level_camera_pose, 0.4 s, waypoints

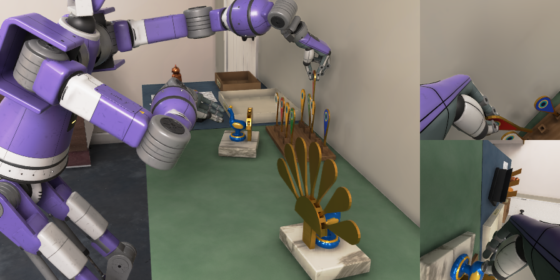R 18 444 1327, 83 52 21, -28 6 96, 4, tips 15 37 124, 21 56 125, 4 57 126, -12 57 122. L 312 315 1338, 4 97 24, -100 5 -5, 0, tips 15 -37 125, 24 -50 126, 6 -54 125, -10 -41 58. Base. Camera 1371, -1 36 93, 100 2 0
R505611582583552521472506596004t500500500i500500500m500500500r500500500 L578579584504597524400505495000t500500500i500500500m500500500r500500500 B500500500

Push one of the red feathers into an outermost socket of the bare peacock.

R505612581584552518476505597004i500499500m500500499r500501500 L562570606504599489400504501000t502488496i499502498m500504498r500499498
